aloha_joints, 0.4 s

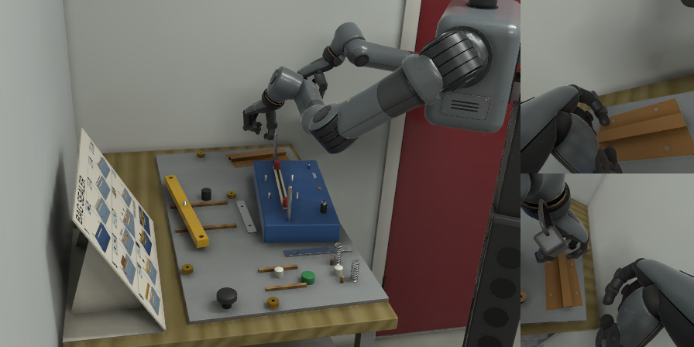R joints 2 51 -19 132 25 -78 44, 499 -252 185, -1 0 -100, 100 0 -1, 4, tips 17 32 108, 25 61 109, 6 44 75, -13 40 66. L joints 50 8 -63 73 21 -62 48, 602 -131 93, -2 2 -100, -91 42 2, 17, tips 18 -23 107, 26 -69 108, 6 -44 74, -13 -41 66. Torso joints 791. Base. Camera 7 1547 840, 30 -85 -44, -94 -35 3
[0.864, 0.148, -1.092, 1.278, 0.372, -1.088, 0.836, 0.17, 0.018, -0.023, 0.107, 0.026, -0.069, 0.108, 0.006, -0.044, 0.074, -0.013, -0.041, 0.066, 0.028, 0.896, -0.327, 2.304, 0.441, -1.355, 0.765, 0.04, 0.017, 0.032, 0.108, 0.025, 0.061, 0.109, 0.006, 0.044, 0.075, -0.013, 0.040, 0.066, 0.791, 0.000, 0.000, 0.000]

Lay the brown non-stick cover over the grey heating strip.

[0.940, 0.019, -1.146, 0.935, 0.555, -0.791, 0.558, 0.16, 0.018, -0.023, 0.107, 0.026, -0.069, 0.109, 0.006, -0.044, 0.075, -0.013, -0.041, 0.067, 0.029, 0.896, -0.328, 2.305, 0.440, -1.357, 0.766, 0.04, 0.017, 0.032, 0.108, 0.025, 0.061, 0.109, 0.006, 0.044, 0.074, -0.013, 0.041, 0.066, 0.791, 0.000, 0.000, 0.000]
